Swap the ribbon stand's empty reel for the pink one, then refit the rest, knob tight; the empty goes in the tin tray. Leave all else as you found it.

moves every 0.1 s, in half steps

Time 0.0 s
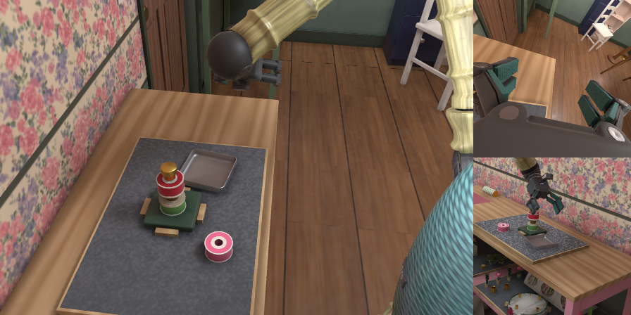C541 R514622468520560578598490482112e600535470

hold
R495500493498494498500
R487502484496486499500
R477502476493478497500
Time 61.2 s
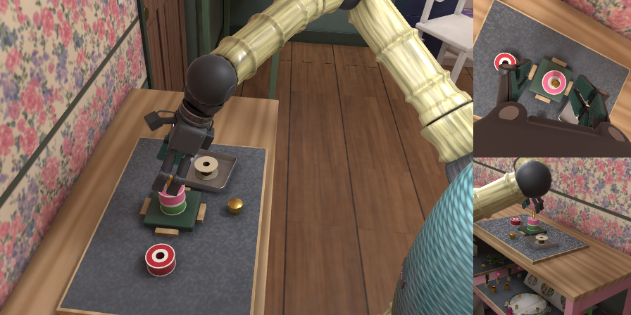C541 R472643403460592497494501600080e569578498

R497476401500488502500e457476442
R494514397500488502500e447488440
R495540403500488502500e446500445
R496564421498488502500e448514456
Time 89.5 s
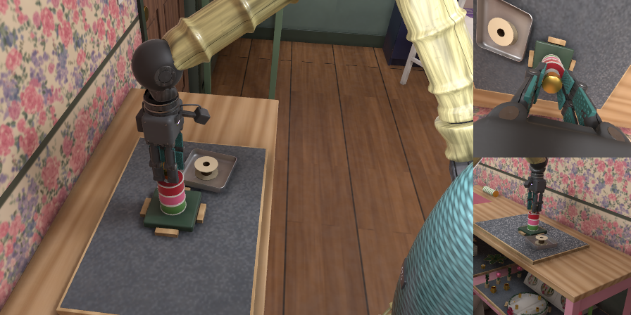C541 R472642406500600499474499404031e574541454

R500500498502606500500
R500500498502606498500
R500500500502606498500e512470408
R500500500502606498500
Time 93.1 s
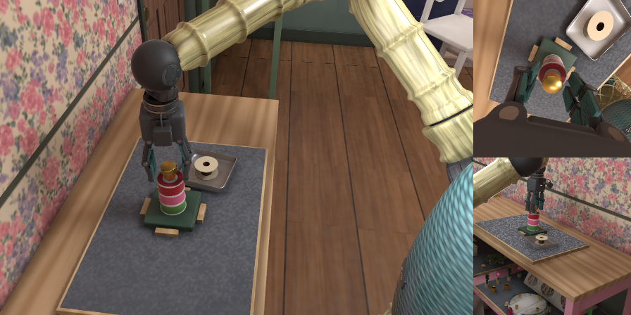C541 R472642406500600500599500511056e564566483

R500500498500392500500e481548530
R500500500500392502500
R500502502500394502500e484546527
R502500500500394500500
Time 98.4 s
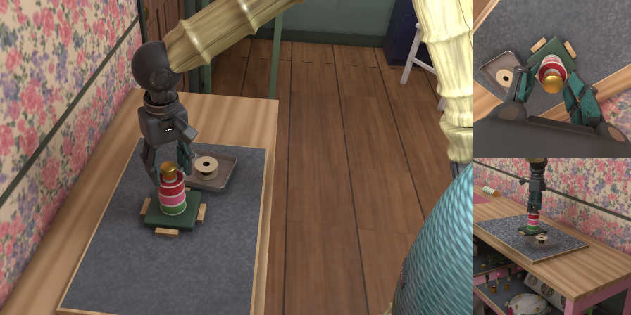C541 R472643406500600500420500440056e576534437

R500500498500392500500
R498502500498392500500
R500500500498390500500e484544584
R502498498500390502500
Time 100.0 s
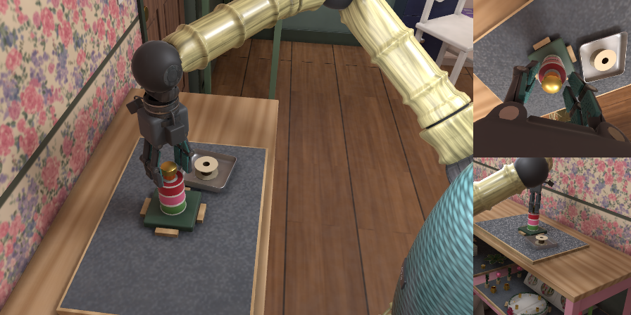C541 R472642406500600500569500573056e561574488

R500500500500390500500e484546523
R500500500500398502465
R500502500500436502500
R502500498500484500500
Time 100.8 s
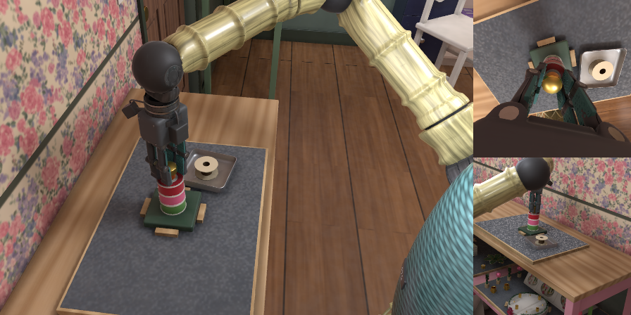C541 R472643406500600500568501573031e560577489

R500500500500602498500e514460477
R500500500500602498500
R500500500502602498500e515458471
R500500500502602498500
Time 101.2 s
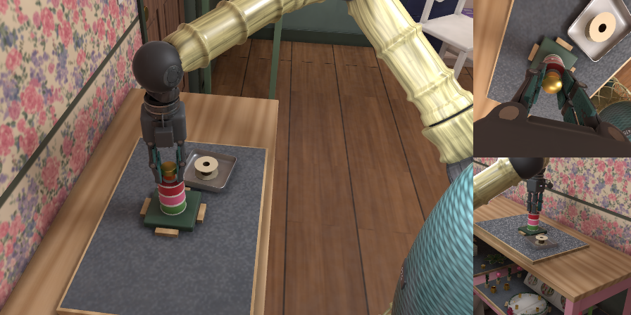C541 R472643406499600500600501505031e563568484

R500500500500602498500e514456465
R500500500500602498500
R500500500502600498500e515454459
R500500500501600496500
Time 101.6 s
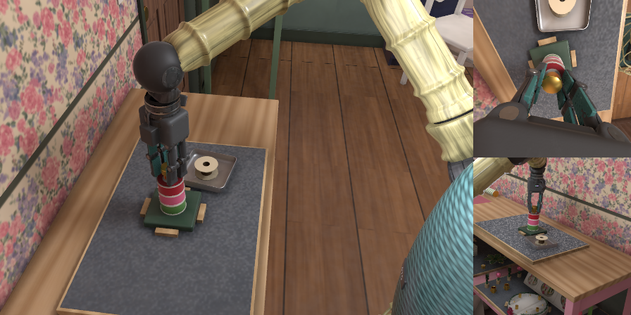C541 R472643406499600500576500435031e567558476

R500500500499602496500
R500500500500602498500e517456448
R500500500500602498500
R500500500500600498500e516458442
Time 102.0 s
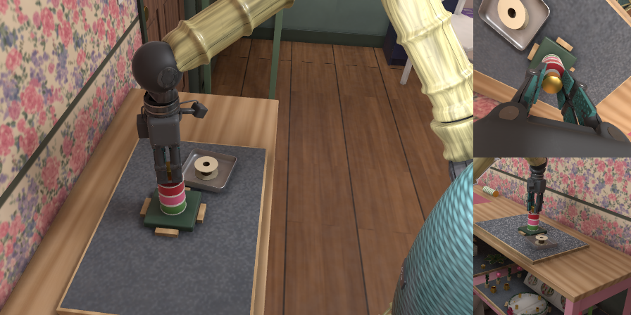C541 R472643406500600500518500402031e571548464

R500500500500592500500
R500500500500582500500
R500500500500568498500e510474454
R500500500502556498500
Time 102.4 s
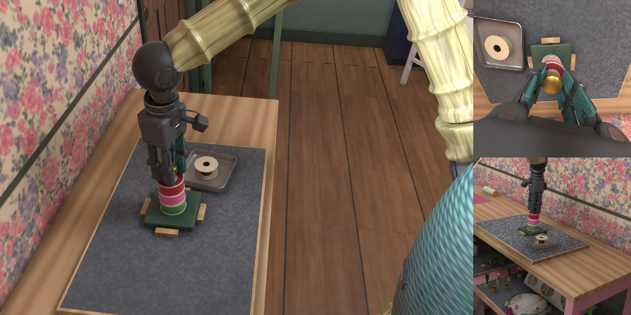C541 R472643406500600499454499411031e574540453

R500500500502546500500
R500500500502536500500e506488475
R500500500500522500500
hold
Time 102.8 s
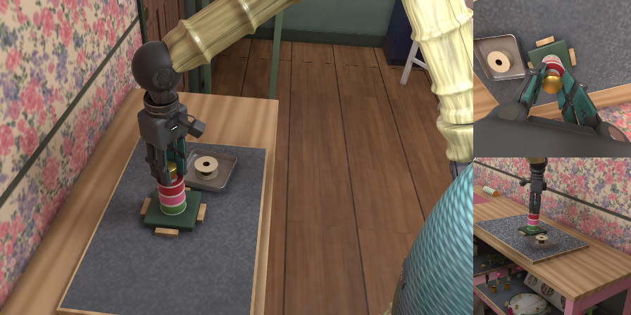C541 R472643406500600499436500423032e575538448

hold
R500500500500502500520
hold
hold
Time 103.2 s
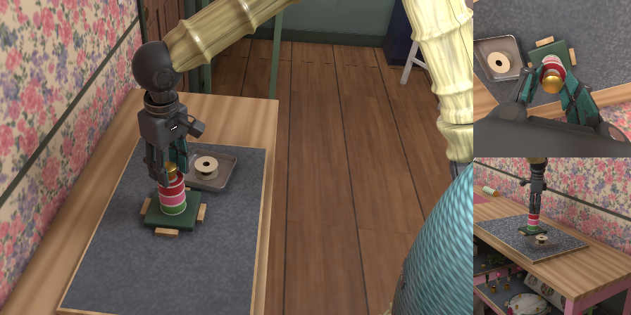C541 R472643406500600499436500423043e575538448

hold
R500496498
R500484500
R500468500
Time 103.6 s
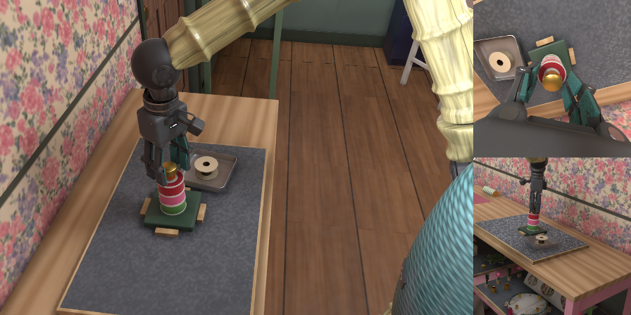C541 R472641406500600499435500424052e575538447

R502452500
R502440500502498502538
R506438511504488510500
R512440522503476520500e558480532
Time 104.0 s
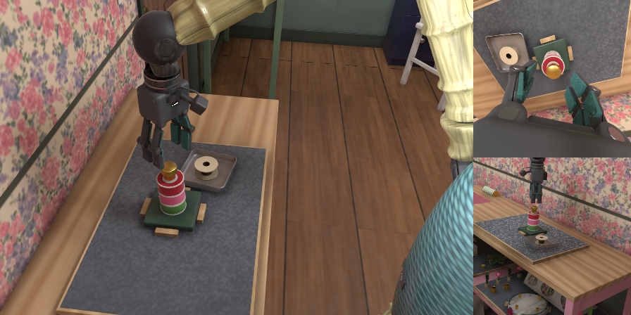C541 R473628408495600501440498420075e581534447

R523452539505472526500e574482550
R531464549506472525500e581486557
R534476553506472523500
R534482555506472523500
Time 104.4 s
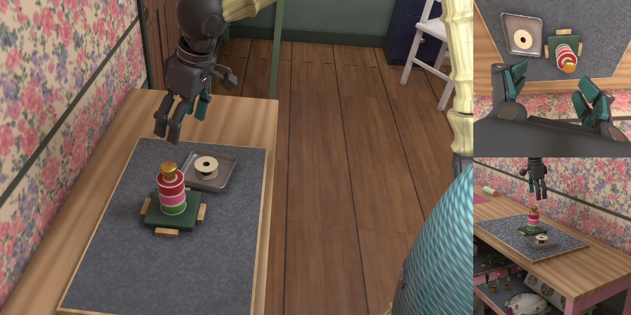C541 R479621418476597502460492409090e598531459

R535486559504472526500
R534488557504474526500
R531492547505478519500e568516561
R522496535505482515500
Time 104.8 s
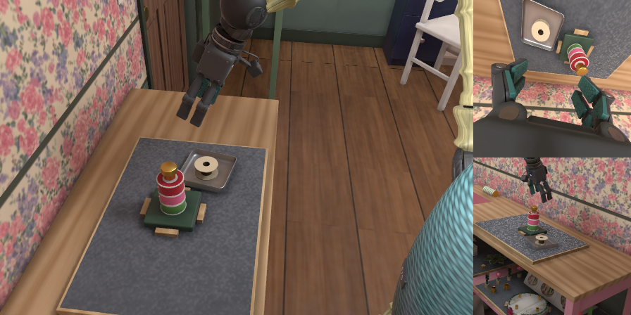C541 R486619429461592499478490403090e615533473

R511500518
R505500505
hold
hold
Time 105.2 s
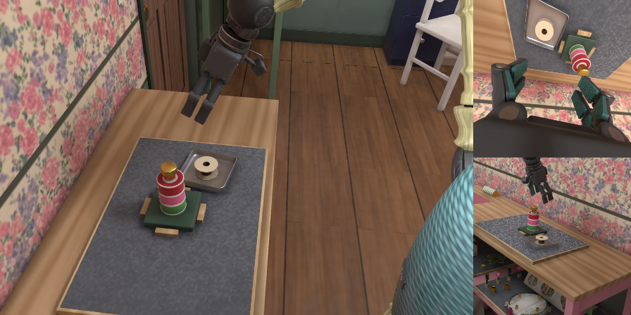C541 R487619431458591499482490402090e619535477

R500500500500500500500
hold
hold
hold
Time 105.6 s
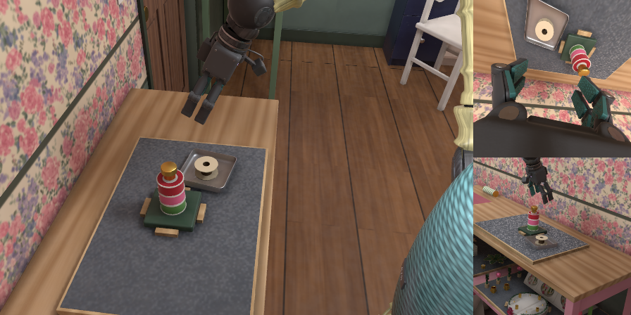C541 R487619432458591499482490402090e619535477

hold
hold
hold
hold
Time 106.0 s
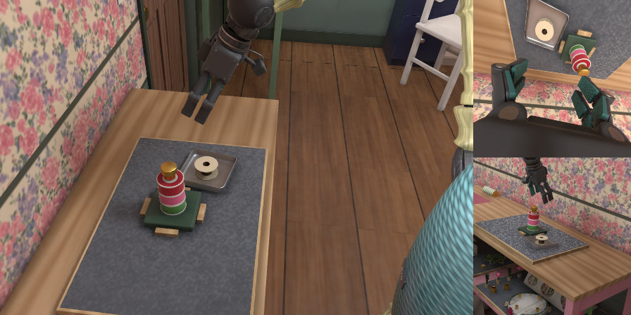C541 R487619432458591499482490402090e619535477

done
